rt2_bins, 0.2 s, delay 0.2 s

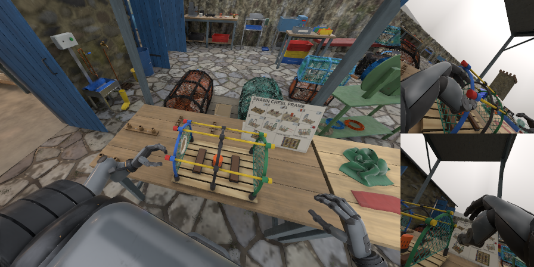R 400 -282 232, 57 72 -39, 48 9 87, 47, tips 16 15 123, 26 78 125, 6 79 125, -15 79 121. L 351 335 212, 22 -98 1, -91 -21 -35, 46, tips 16 -16 123, 26 -79 125, 6 -79 125, -15 -75 121. Base. Camera 122 32 739, 61 28 -74, 42 -91 0

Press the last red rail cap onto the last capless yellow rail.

0 127 127 128 128 128 128 130 128 128 128 128 128 128 128 128 128 128 128 128 105 149 144 128 128 128 112 128 128 128 128 128 128 128 128 128 128 128 128 128 128 128
